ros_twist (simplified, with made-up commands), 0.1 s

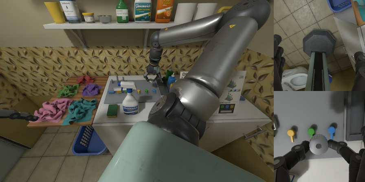R 285 -641 990, 9 -16 -98, -85 -53 1, 29, tips 0 -25 145, 23 79 145, 0 21 146, -23 84 143. L 485 29 1132, 0 0 -100, 0 -100 0, 126, tips 0 76 145, 23 -74 147, 0 -74 147, -23 -74 147. Base. Head -61 42. Camera 94 -75 1409, 36 -64 -68, -87 -49 0

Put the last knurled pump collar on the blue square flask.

right_twist: {linear: {x: -0.165, y: -0.152, z: 0.055}, angular: {x: -0.01, y: 0.05, z: 0.01}}
right_gripper: {position: 0.014}
right_thumb: {thumb_x: 0.000, thumb_y: 0.000, thumb_z: 0.000}
right_index: {index_x: 0.000, index_y: 0.000, index_z: 0.000}
right_middle: {middle_x: 0.000, middle_y: 0.000, middle_z: 0.000}
right_ring: {ring_x: 0.000, ring_y: 0.000, ring_z: 0.000}
left_twist: {linear: {x: 0.000, y: 0.000, z: 0.000}, angular: {x: 0.00, y: 0.00, z: 0.00}}
left_gripper: {position: 0.126}
left_thumb: {thumb_x: 0.000, thumb_y: 0.000, thumb_z: 0.000}
left_index: {index_x: 0.000, index_y: 0.000, index_z: 0.000}
left_middle: {middle_x: 0.000, middle_y: 0.000, middle_z: 0.000}
left_ring: {ring_x: 0.000, ring_y: 0.000, ring_z: 0.000}
cmd_vel: {linear: {x: 0.000, y: 0.000}, angular: {z: 0.00}}
head: {pan: 0.00, tilt: 0.00}
